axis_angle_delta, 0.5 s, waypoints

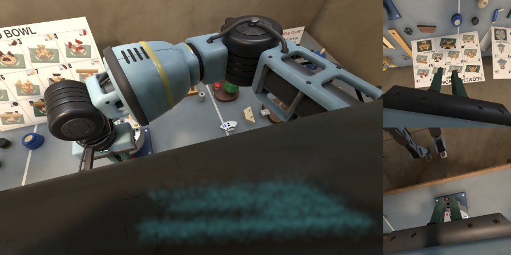R 302 117 121, 0 0 -100, -1 100 0, 13. L 467 380 315, 58 -1 -82, 30 94 19, 21. Base. Head -15 60. Camera 110 -17 541, 48 -13 -87, -26 -97 0

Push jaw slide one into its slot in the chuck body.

right position: 0.2 0.1 -1.4; rotation: -0.06 -0.01 1.00 0.1; gripper: 0.0
left position: 0.1 0.0 0.1; rotation: 0.07 1.00 -0.01 0.5
base: 0.0 0.0 0.0
